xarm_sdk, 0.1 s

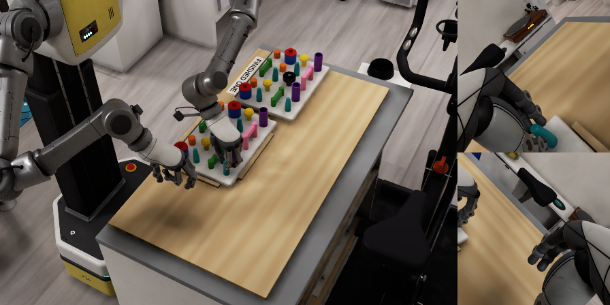R 557 -278 1006, 0 0 -100, 97 26 0, 60, tips 12 13 134, 25 89 136, 7 89 136, -11 44 71. L 594 -83 899, 5 -4 -100, -96 27 -5, 12, tips 16 -34 134, 26 -63 137, 6 -63 135, -11 -47 60. Base. Camera 1244 -1077 2190, -37 58 -72, 87 50 -5
right.set_servo_cartesian([557.2, -278.2, 1006.2, 179.7, 0.1, 105.0])
right.set_gripper_position(493)
right.move_thumb(12.3, 12.7, 134.3)
right.move_index(25.5, 89.3, 135.7)
right.move_middle(6.6, 88.8, 135.6)
right.move_ring(-10.6, 43.7, 70.8)
left.set_servo_cartesian([594.1, -82.6, 899.4, -176.9, -1.7, -105.7])
left.set_gripper_position(99)
left.move_thumb(16.0, -34.5, 133.6)
left.move_index(26.0, -62.9, 136.5)
left.move_middle(6.2, -62.7, 134.7)
left.move_ring(-10.7, -46.5, 59.8)
base.move(0.0, 0.0, 0.0)

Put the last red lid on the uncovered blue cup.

right.set_servo_cartesian([556.8, -278.2, 1006.1, 179.7, 0.1, 104.9])
right.set_gripper_position(494)
right.move_thumb(12.6, 13.3, 134.4)
right.move_index(25.5, 89.5, 135.8)
right.move_middle(6.9, 88.1, 135.6)
right.move_ring(-10.6, 43.9, 70.6)
left.set_servo_cartesian([593.2, -71.2, 935.4, -176.8, -1.6, -105.8])
left.set_gripper_position(210)
left.move_thumb(15.0, -26.5, 133.6)
left.move_index(26.0, -73.9, 134.6)
left.move_middle(6.2, -71.7, 134.7)
left.move_ring(-10.7, -44.5, 63.8)
base.move(-0.1, 0.1, 0.0)
